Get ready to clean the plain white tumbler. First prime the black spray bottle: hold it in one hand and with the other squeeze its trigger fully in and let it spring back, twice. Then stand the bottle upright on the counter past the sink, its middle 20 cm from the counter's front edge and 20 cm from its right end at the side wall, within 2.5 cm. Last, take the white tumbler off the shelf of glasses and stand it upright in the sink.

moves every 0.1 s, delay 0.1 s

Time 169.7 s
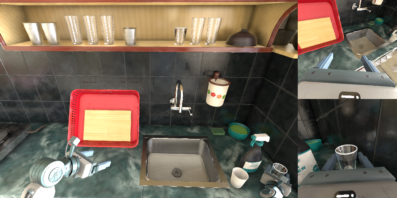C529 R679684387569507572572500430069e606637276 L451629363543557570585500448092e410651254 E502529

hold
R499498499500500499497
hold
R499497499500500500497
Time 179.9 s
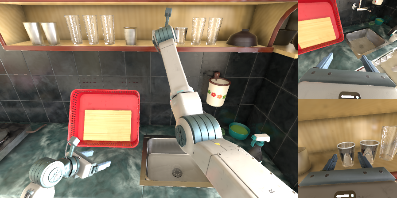C530 R523519456511507599599500489065e535566329 L451629362543557570585500448092e411651253 E502529

R534494451500513500500
R544493450500516500500
R547495451501517500500
R548504457503514501500
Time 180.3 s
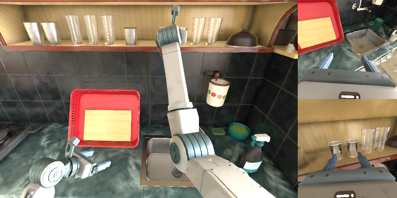C529 R534517439525507597597500475065e532578326 L451629363543557570585500448092e411651253 E502529

R547516465505510501526
R546530474508504501500
R545541482511501500500
R543550486512499500500
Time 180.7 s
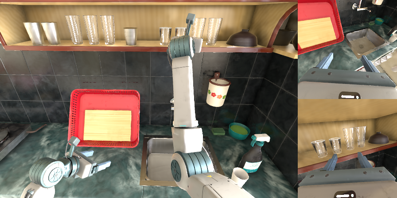C529 R549523428534501594594503466065e533592323 L451629363543557570585500448092e411651253 E502529

R539554489512499499500
R535556489512499498500
R532557490511499498500
R530558491511499498500
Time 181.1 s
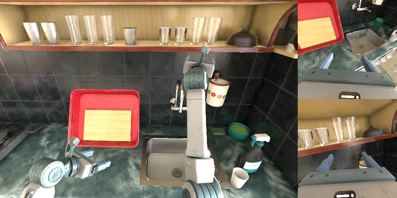C529 R560540425533489594594506467091e541614313 L451629363543557570585500448092e411651253 E502529

R528559491510499498500
R527560492509498497500
R526561491508497497500
R526561491506496496500
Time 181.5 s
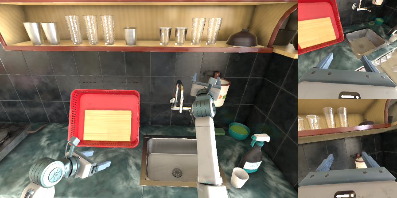C529 R571563422531475592595507470091e551630301 L451629363543557570585500448092e411651253 E502529

R525561489505495496500
R524561488504494496500
R522562487503492496500
R522562485501490495500
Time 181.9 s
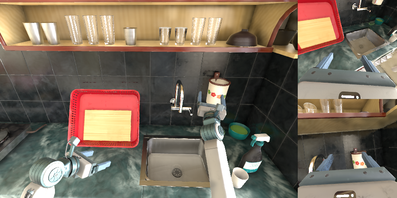C529 R580585419524468592597505477091e563641288 L451629363543557570585500448092e411651253 E502529

R521562483498488495500
R522560481495486495500
R521557479493486495500
R518547479493487496500
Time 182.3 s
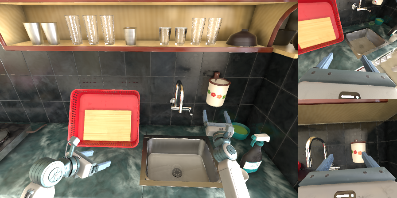C529 R586605414510469594599499489091e576647275 L451629363543557570585500448092e411651253 E502529

R514538481492489496500
R511532483491490497500
R512533482489490496500
R514537477486489496500
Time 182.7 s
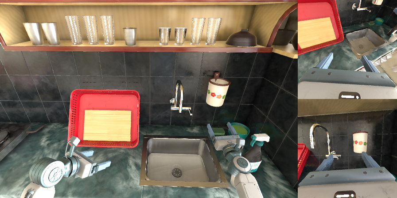C529 R592621407493479597600493505091e588649265 L451629363543557570585500448092e410651254 E502529

R516540473483488496500
R517539470480489496500
R517537470479490495500
R516534471478491495500
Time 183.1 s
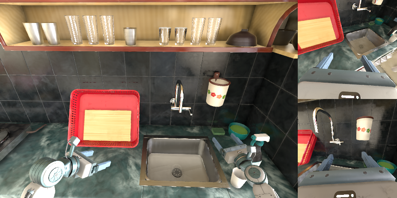C529 R597635398479499598597491521091e601647256 L451629363543557570585500448092e410651254 E502529

R514531472478493495500
R514529472477494495500
R515527473477496495500
R516525473477497494500
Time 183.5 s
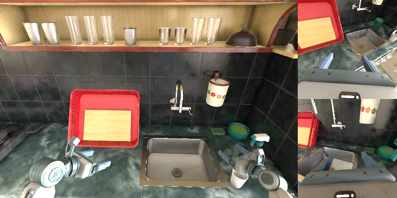C529 R602647389472527592595492531091e612643249 L451629363543557570585500448092e410651254 E502529

R517524474477498494500
R518522475477498494500
R519522476477499494500
R521522477477500494500
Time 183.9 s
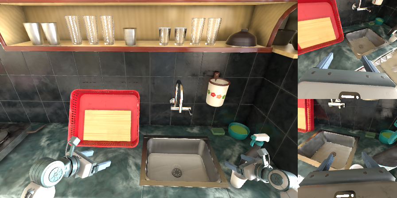C529 R608655381472550582593494535091e620639246 L451629363543557570585500448092e410651254 E502529

R523522478477501494500
R524523478477502494500
R524522480478502494500
R522520482480502495500
